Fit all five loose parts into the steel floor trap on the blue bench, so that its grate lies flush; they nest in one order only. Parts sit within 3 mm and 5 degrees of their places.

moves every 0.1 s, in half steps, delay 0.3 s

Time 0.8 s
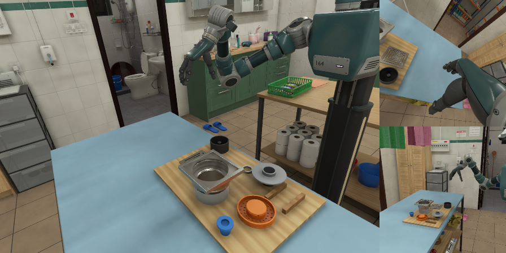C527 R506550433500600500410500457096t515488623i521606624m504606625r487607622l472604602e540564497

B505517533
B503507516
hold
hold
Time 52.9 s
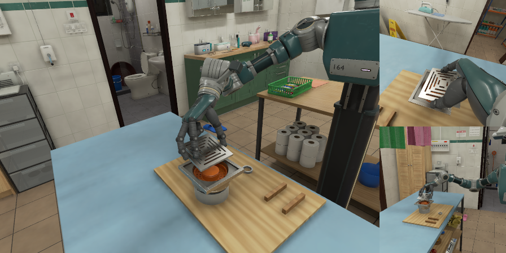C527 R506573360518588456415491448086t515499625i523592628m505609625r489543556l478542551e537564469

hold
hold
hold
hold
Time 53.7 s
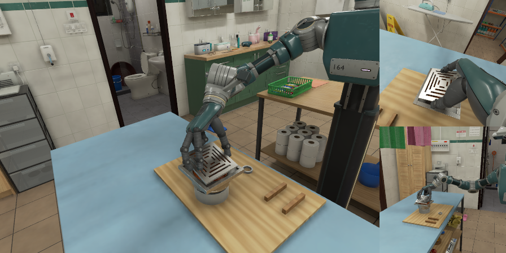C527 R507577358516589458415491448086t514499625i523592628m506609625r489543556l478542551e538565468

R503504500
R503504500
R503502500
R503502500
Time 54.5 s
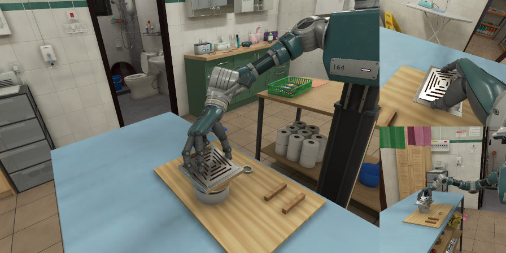C527 R508580358516590459415492448086t515499625i523592628m506609625r489543556l478542551e539566468

Rt500499500i500501500m501500500
Rt500499500i500502500m501499500
Rt500497500m500499500
Rt500492498i500507498m500499500r500499502l500499501
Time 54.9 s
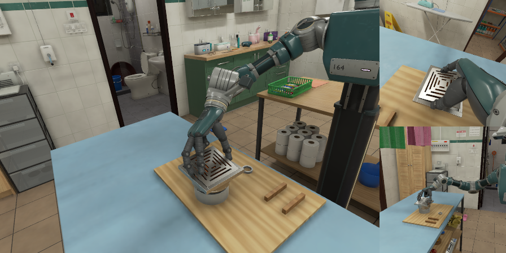C527 R507580358516590459415492448088t514498625i523592628m506610625r489543556l478542551e539566468

Rt501492498i500510497m500498500r500498506l501498505
Ri501512497r500499504l500498504
Ri501510497r500499507l501498506
R503500500t500498500i501508498m500499501
Rr500499505l501500504
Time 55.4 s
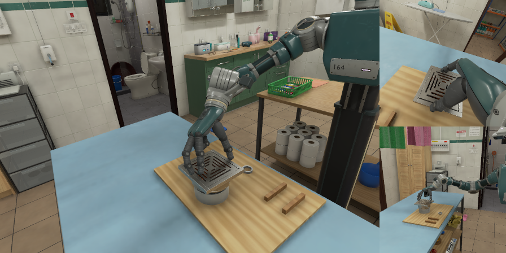C527 R508580358516590459415491448096t515490623i523596627m506607625r490541559l478540554e539566468

Rr500500502
hold
hold
R503492500
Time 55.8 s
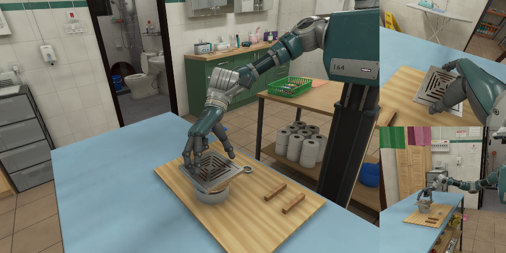C527 R508580358516590459415491448096t515487623i524605625m506606625r490540565l479539559e539566468

R503480500
R502464506
R502448519e486472511
R501440532
R502442543
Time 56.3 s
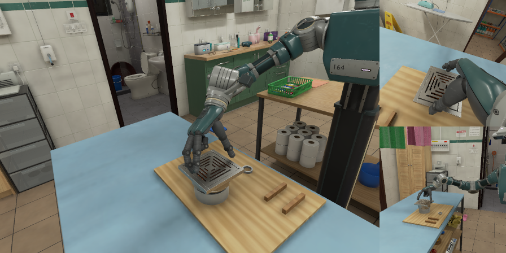C527 R508578358516590459415491448096t515488623i524605624m506606626r490540566l479539559e538565468

R502452543
R501460534
R501474522
hold
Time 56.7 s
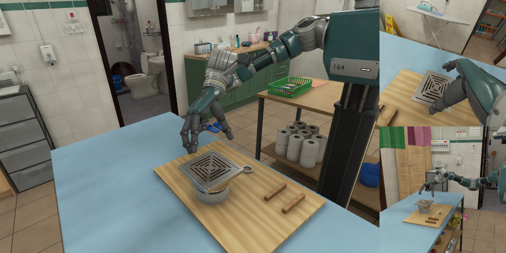C527 R507566366516590459415491448096t515488623i524605624m506606626r490540566l479539559e535559474

hold
hold
hold
R503498500
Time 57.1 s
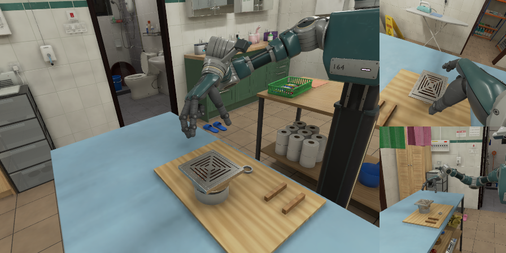C527 R507561370516590459415491448096t515488623i524605624m506606626r490540566l479539559e535558476

hold
hold
hold
hold
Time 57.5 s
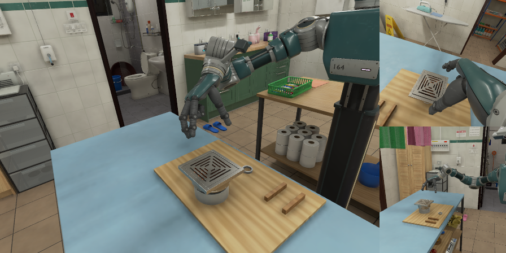C527 R507561370516590459415491448096t515488623i524605624m506606626r490540566l479539559e535558476

hold
hold
hold
hold
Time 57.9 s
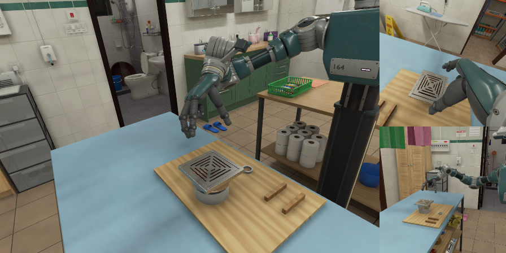C527 R507561370516590459415491448096t515488623i524605624m506606626r490540566l479539559e535558476

done
